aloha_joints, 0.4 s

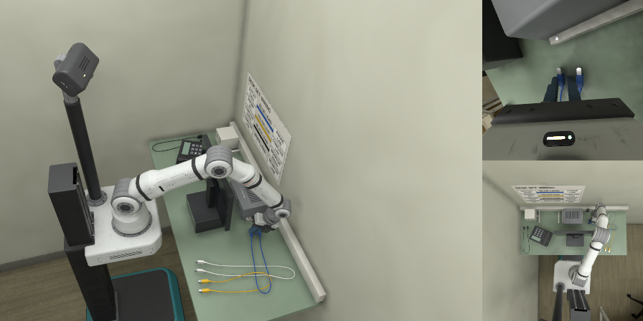R joints 14 53 85 6 67 -98, 572 -109 22, -39 19 -90, 90 -12 -41, 17. Torso joints 592. Base. Camera 97 -1031 1458, 27 66 -70, 96 -28 10
[0.249, 0.925, 1.484, 0.098, 1.173, -1.715, 0.16, 0.592, 0.000, 0.000, 0.000]

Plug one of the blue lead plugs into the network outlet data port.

[0.250, 0.922, 1.501, 0.099, 1.159, -1.716, 0.15, 0.592, 0.000, 0.000, 0.000]
